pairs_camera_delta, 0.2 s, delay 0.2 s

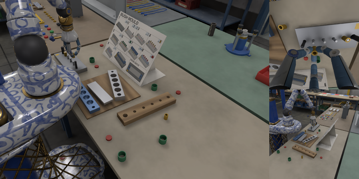R -358 -207 1166, -3 75 66, -1 -66 75, 12, tips 0 -12 146, 12 7 147, -13 7 147. Base. Camera 707, 3 -76 -64

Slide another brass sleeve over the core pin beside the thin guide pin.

position x=-3 y=+7 z=-3 rotation rx=-0.4 ry=+0.0 rz=+0.0 grip=-12 thumb thumb_x=+0 thumb_y=+10 thumb_z=-5 index index_x=-14 index_y=-8 index_z=-8 middle middle_x=+14 middle_y=-8 middle_z=-8 | base forward=+0 left=+0 turn_left=+0.0
